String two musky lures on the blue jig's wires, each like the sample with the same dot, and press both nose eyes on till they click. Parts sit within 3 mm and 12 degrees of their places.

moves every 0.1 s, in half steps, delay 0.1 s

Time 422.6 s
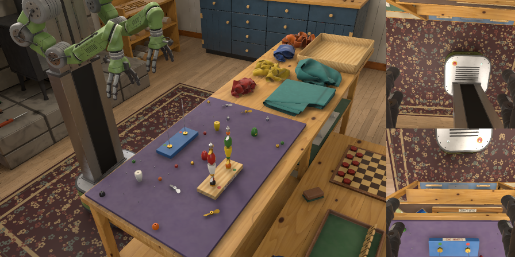C535 R411663573500600501556500583126t518426647i518574647m482574647r482426647e343629595 L447663635500600500444500417126t518574647i518426647m482426647r482574647e391629681

R499502501 L499502501
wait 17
R499504496497498500500 L503504503501498499500t500499500i500501500m500501500r500499500
R500506466487494502500t500506500i500494500m500494500r500506500 L527506512506492489500t500494500i500506500m500506500r500494500
R502506426473488502500t500512500i500489500m500489500r500511500 L560508528511484477500t500488500i500512500m500512500r500488500
R504500376456478505500i500489500m500489500r500511500 L604504549519472460500t500488500i500512500m500512500r500488500
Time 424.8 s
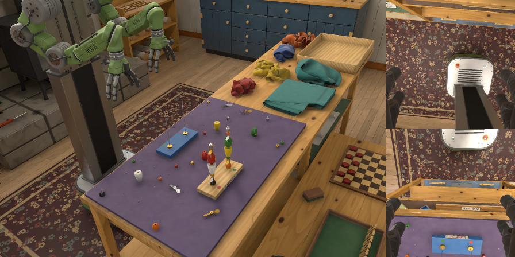C535 R412664565499600491553508585120t518432647i518568647m482568647r482432647e344630595 L453664638507600504449507414120t518568647i518432647m482432647r482568647e393631680

R507492333441470509500t500509499i500489499m500489499r500511499 L642496564525464443500t500491500i500511500m500511500r500489500
R505474315434466516500t500506500i500489500m500489500r500511500 L660478571525460435500t500494500i500511500m500511500r500489500
R504456313429464520500t500506500i500489500m500489500r500511500 L662462569522462429500t500495500i500511500m500511500r500489500
R503436320428466528500t500506500i500488500m500488500r500512500 L658440565518466425500t500495500i500511500m500511500r500489500
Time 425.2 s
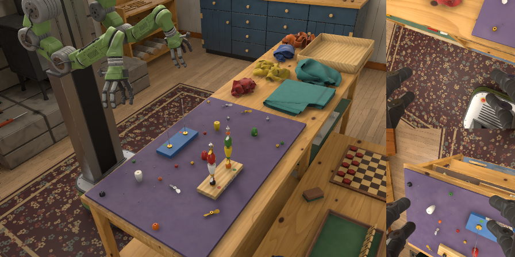C535 R413658527497586450529549582096t518442647i518554647m482554647r482446647e351634591 L486659652543586527484537409095t518557647i518446647m482446647r482554647e401640674

R503422329427466532500t500506500i500490500m500490500r500510500e528506477 L650424558512470422500t500494500i500510500m500510500r500490500e525522486
R504404339428468536500t500507500i500496500m500496500r500504500 L645404550508476418500t500493500i500504500m500504500r500496500
R506390349428468542500t500508500i500496500m500496500r500504500 L639390538506482416500t500492500i500504500m500504500r500496500
R509374360427470549500t500503500i500499500m500499500r500501500 L633374527505490415500t500499500
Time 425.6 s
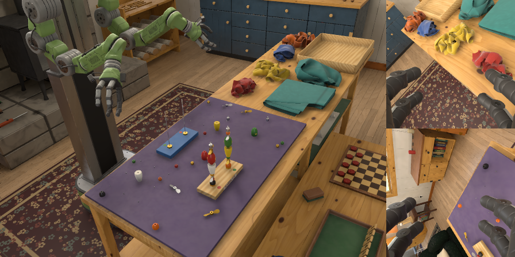C535 R414635488495545411489589545078t518452647i518546647m482546647r482454647e357636585 L521636664578544544528539412078t518548647i518454647m482454647r482546647e410643670

R516366373426470556500t500508500i500481498m500481498r500519498 L626366514502500415500t500492500i500519498m500519498r500481498
R523354385424472563500t500499500i500499500m500499500r500501500 L617356497501512414500t500500499i500501500m500501500r500499500
R530350401423474570500t500501500i500499500m500499500r500501500 L606350481499522415500t500498500i500501500m500501500r500499500
R540352419423476576500t500515498i500484497m500484497r500516497 L597346461498536419500t500485498i500516497m500516497r500484497
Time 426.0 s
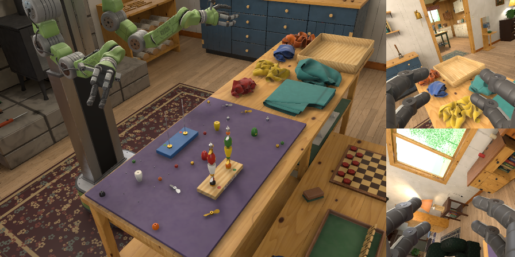C535 R419607466502499400449586498070t518453647i518540647m482540647r482460647e363635577 L544609663592499539538521410070t518546646i518461647m482461647r482539647e422644666

R546364436424480577500t500502500i500504500m500504500r500496500 L589348441501548425500t500498500i500495500m500495500r500505500
R553380451426482581500t500508499i500493499m500493499r500507499 L583356416505566435500t500492499i500507499m500507499r500493499
R558400464431484581500t500493500i500513501m500513501r500487501 L571378399509576448500t500507501i500487501m500487501r500513501
R551432477443488573500t500496500 L534422408522564466500
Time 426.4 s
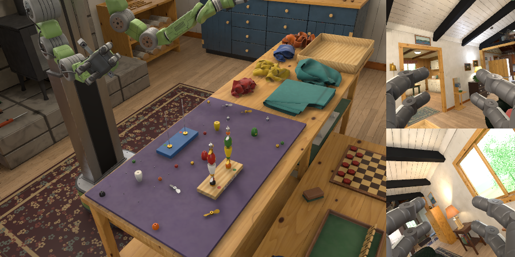C535 R432577454531456416414525456062t518460646i518537646m482537646r482462646e366633565 L563575643588453494500514401062t518541647i518463646m482463646r482537646e439640666

R541460487452492560500 L498466425535544478500
R535472493459492553500 L477488435542532483500t500502500
R538482521457490556500 L456498431554526480500i500498500m500498500r500502500e479432516
R547500566448486564500 L434514424569522472500
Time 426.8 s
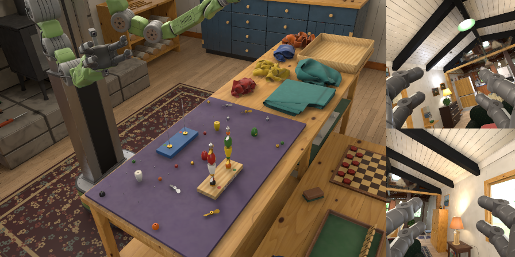C535 R441572455551450431415481451071t518456646i518543646m482543646r482457646e368636557 L559573629579450463485541410071t518544647i518457647m482457647r482543647e438630669

R553518603437482570500 L416530420579520465500
R552530624427478571500 L404548420584522460500
R547546635421476571500 L396560426586522453500
R534562640417474567500 L390572437586524447500e472504512
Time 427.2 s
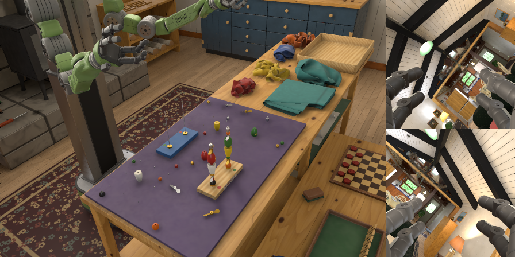C535 R453578479583458463446423467071t518456646i518544646m482544646r482456646e364645559 L539581612559463428494587451072t518544647i518456647m482456647r482544647e430629671

R517576637413472563500e480510514 L386580450583528444500
R500586632411470559500e482508513 L387590464581530443500
R486596626409466556500e483506511 L388596480579532440500
R470608616409464553500e485508510 L391604497576536437500
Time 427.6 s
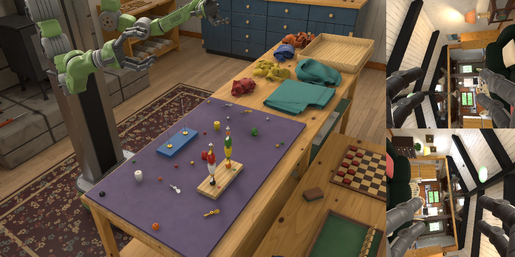C535 R455596508599487499488402518071t518456646i518544646m482544646r482456646e359649564 L516600603533494406529596504072t518544647i518456647m482456647r482544647e423631674

R457610604409460550500e487506510 L397606511573538437500
R443614592409456548500e489504509 L404608526570542437500
R429614578410454546500e489502509 L411606542570544437500
R414614562410450543500e489502511 L419604557569548439500
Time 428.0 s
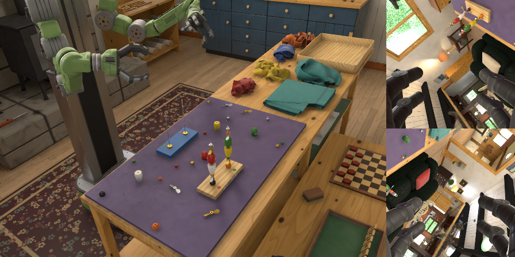C535 R444621528593529521504433574071t518456646i518544646m482544646r482456646e355651568 L496623608513532406571562532072t518544647i518456647m482456647r482544647e417634676

R403610548413446543500e490498510 L429602570567552440500
R394604531414442545500 L439596583566554441500
R398590515421446540500 L451582587560552447500
R418564501441456532500 L467560574548542460500
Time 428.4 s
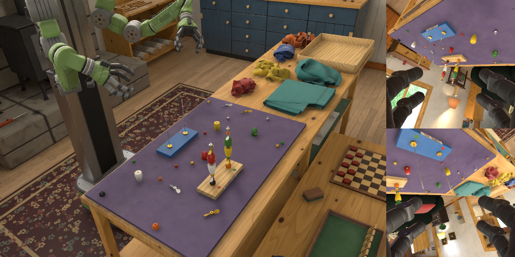C535 R422643535570568523482486597071t518456646i518544646m482544646r482456646e351652573 L483643624504568427597514518072t518544647i518456647m482456647r482544647e410635677

R445540499462470522500 L481538551534528474500
R473520502483484511500 L492518526518514487500
R493508501494494506500
R501504501
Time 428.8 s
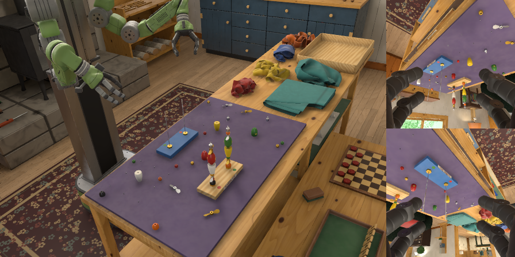C535 R414648534560578519470500595071t518456646i518544646m482544646r482456646e349647577 L480648632505578437600500507072t518544647i518456647m482456647r482544647e409635677

hold
hold
hold
L496502501
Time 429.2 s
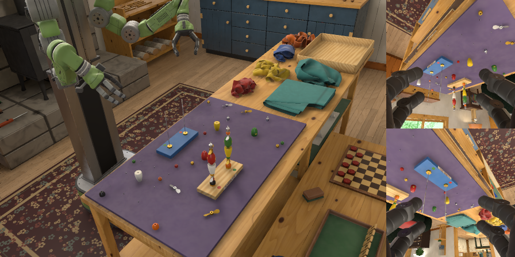C535 R415648534560578519469500595071t518456646i518544646m482544646r482456646e349647577 L481648631504578438600500507072t518544647i518456647m482456647r482544647e409635677

R497504503 L494504503
hold
hold
hold
B502499500
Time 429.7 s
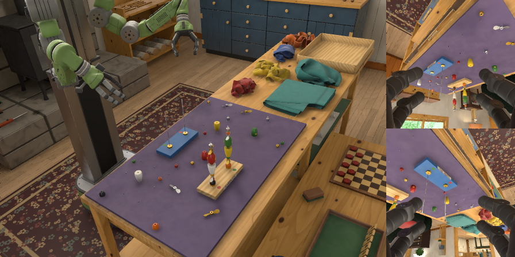C535 R414648535560578519470500595071t518456646i518544646m482544646r482456646e349647578 L480648631504578438600500507072t518544647i518456647m482456647r482544647e408635677

B508497499
B517493499
B528489498
B537484497
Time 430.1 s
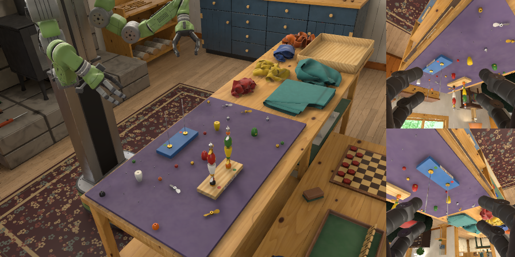C535 R417647530560578519470501595071t518456646i518544646m482544646r482456646e353647572 L483648627504578437600500507072t518544647i518456647m482456647r482544647e412635671

B545481496
B551479496
B555478495
B556477495
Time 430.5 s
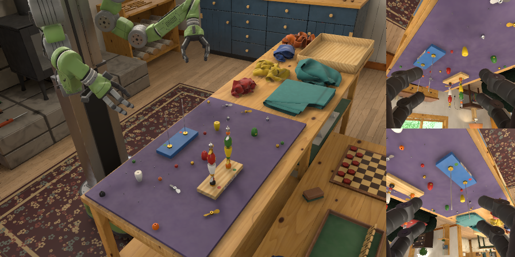C535 R430648506560578518471500596071t518456646i518544646m482544646r482456646e364647553 L498648602503578438600500505072t518544647i518456647m482456647r482544647e425635652

R499502504 B554477496
B551478496
B547481496
B540484496
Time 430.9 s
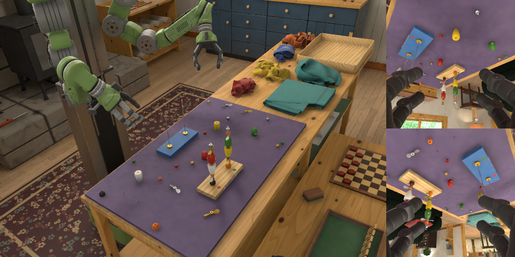C535 R441648486560578518472500596071t518456646i518544646m482544646r482456646e376647533 L509648580502578438600500504072t518544647i518456647m482456647r482544647e438635631

B531487498
B522491498
B512495499
hold
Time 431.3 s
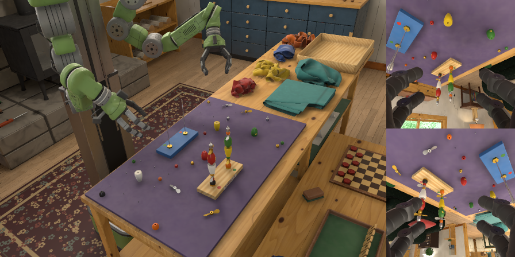C535 R445649478560578517473499596071t518456646i518544646m482544646r482456646e381647524 L514648572502578438600500503072t518544647i518456647m482456647r482544647e443635621

hold
hold
hold
hold
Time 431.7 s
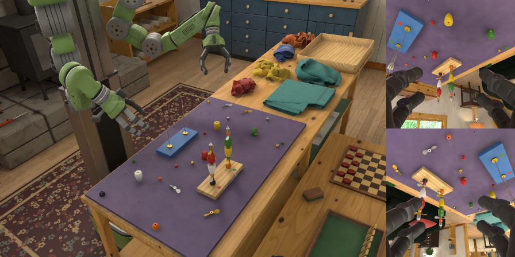C535 R444648479560578517473500596071t518456646i518544646m482544646r482456646e381647524 L513648574502578437600500504072t518544647i518456647m482456647r482544647e444635621

hold
hold
hold
hold
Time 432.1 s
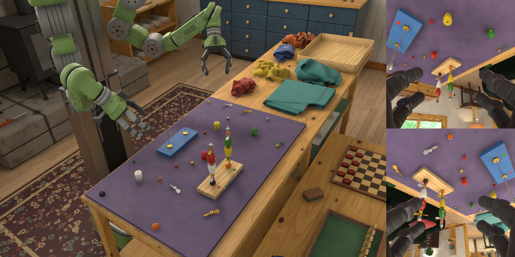C535 R445648479560578517473500596071t518456646i518544646m482544646r482456646e381647524 L514648573502578438600500504072t518544647i518456647m482456647r482544647e444635621

R497502503 L497502503
R500512503e503504497 L499512501e504504498
R501526501e503518497 L500526500e504518498
R501542499e503532497 L500540500e503532500
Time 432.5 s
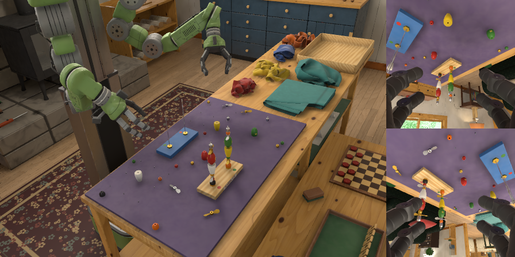C535 R445651479560578517473500596071t518456646i518544646m482544646r482456646e381649524 L514652573502578437600500504072t518544647i518456647m482456647r482544647e444637621

R500552500e501542499 L500550500e503542500
R499558501e500548500 L497556500e500546500
R499556501e501546499 L497554500e500546500
R499552501e503542497 L497550503e503544500
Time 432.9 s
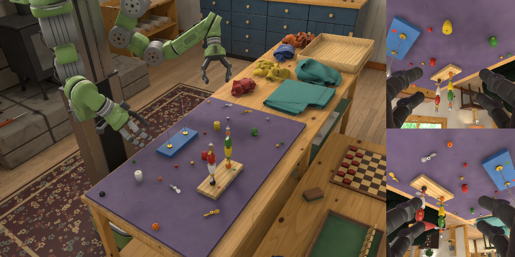C535 R445663479560578517473500596071t518456646i518544646m482544646r482456646e381660524 L514663573502578437600500504072t518544647i518456647m482456647r482544647e443647621

R499548501e503540497 L499546501e504542498
R500548503e503540497 L499548501e503542500
R501548501e503540497 L499548501e503540500
R500546500e503540497 L499546501e503540500
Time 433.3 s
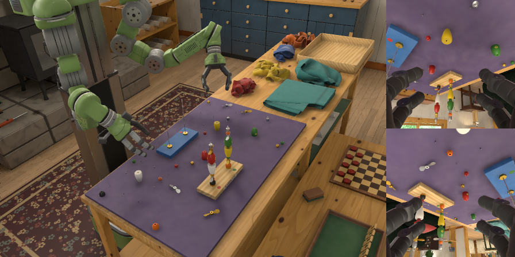C535 R445673479560578517473500596071t518456646i518544646m482544646r482456646e381670524 L514673573502578437600500504072t518544647i518456647m482456647r482544647e443657621

R499538501e501534496 L497538500e506536500
R499526501e503522494 L497526500e506526500
R499514501
Re501498496 Le506498500
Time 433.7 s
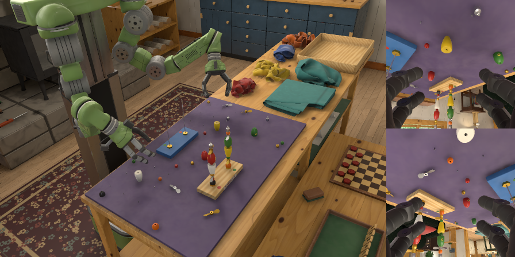C535 R445677479560578517473500596071t518456646i518544646m482544646r482456646e381676524 L514677573502578437600500504072t518544647i518456647m482456647r482544647e444663621

hold
hold
R504512484500508500500t500501499i500499499m500499499r500501499 L503516511499498499500t500499499i500501499m500501499r500499499
R510524463500518500500t500506492i500494491m500494491r500506491e507510487 L510532525497494500500t500494492i500507491m500507491r500493491
R515540433500532500500t500510487i500488484m500488484r500512484 L516552545494490500500t500490488i500512484m500512484r500488484
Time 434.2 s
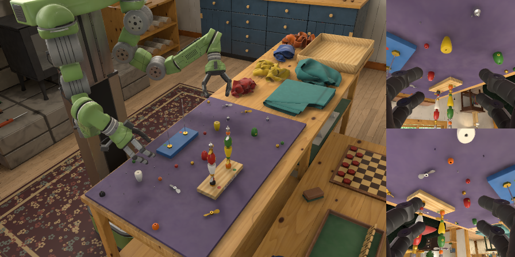C535 R445678476561578515476500597070t518457646i518543646m482543646r482457646e381677523 L514678574503578437600500505071t518543646i518457646m482457646r482543646e443665622

R520554410500542500500t500511486i500489486m500489486r500511486 L518568566493486499500t500489486i500511486m500511486r500489486
R522560393499550499500t500509491i500490492m500490492r500510492 L512576584491484498500t500491490i500510491m500510491r500490491
R523564386497556500500t500506496i500491497m500491497r500509497 L503576595491484498500t500494495i500510497m500510497r500490497
R522566382497558500500i500496499m500496499r500504499 L483568601494486497500i500507499m500506499r500489499
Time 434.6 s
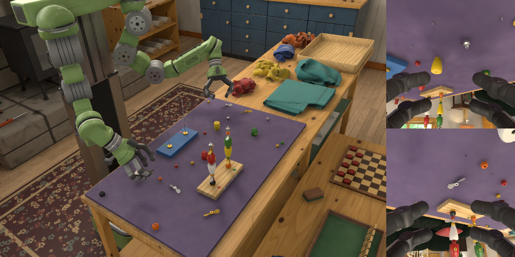C535 R450689456563578497507499600043t518470631i518529631m482529631r482471631e384681518 L518692589510574433599500514043t518530631i518471631m482471631r482529631e438672624

R522566382497558500500t500503499i500495499m500495499r500505499 L466560602496488499500t500497499i500505500m500505500r500495500
R519564387497556500500t500505499 L453550595497492500500t500494499i500505500m500505500r500495500
R518558397496552499500t500504498i500490497m500490497r500510497 L450542584497494500500t500493500r500498500
R514546420496540499500t500501500i500499500m500499500r500501500 L459532565t500495500
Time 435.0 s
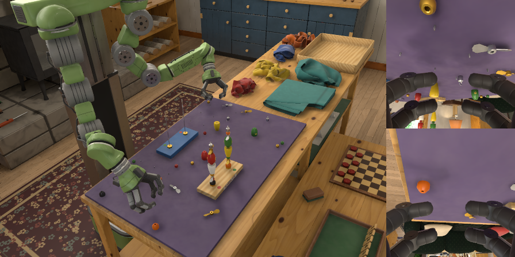C535 R455702431556578473545499590033t518475630i518524630m482524630r482476630e388681512 L511703609516571431598500522031t518525630i518478631m482478631r482521631e430673623

R509530449497528500500t500502500i500496499m500496499r500504499 L474522544500498500500t500497500
R503514476t500501501i500504502m500504502r500497502 L485512522t500500499i500503499m500503499r500497499
R501506493497506500500 Lt500495498i500510496m500510496r500490496
Ri500503501m500503501r500497501 Lt500499500i500501500m500501500r500499500
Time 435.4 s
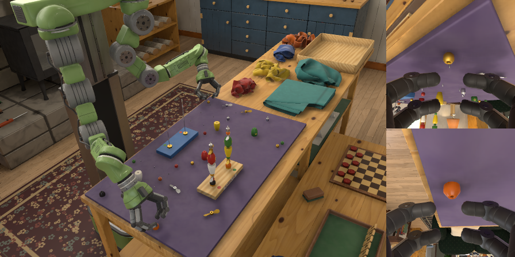C535 R456707421551578463559500581029t518477630i518522630m482522630r482479630e389680510 L506707617517570431597500524022t518521630i518483630m482483630r482517629e429673622

Lt500499501i500498501m500498501r500502501
hold
R499502501
L501502501
